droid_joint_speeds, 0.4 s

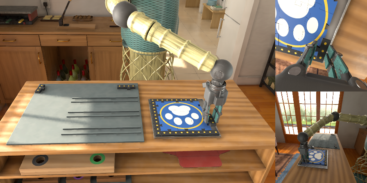R joints 98 -7 65 62 -70 -71 57, 816 269 61, 0 0 -100, -11 99 0, 33. Torso joints 682. Base. Camera 1680 -42 725, -85 -2 -53, -3 100 2

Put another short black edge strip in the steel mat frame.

[-0.04, -0.07, 0.00, -0.11, 0.00, -0.02, 0.01, 0.78, 0.000, 0.000, 0.000, 0.000]
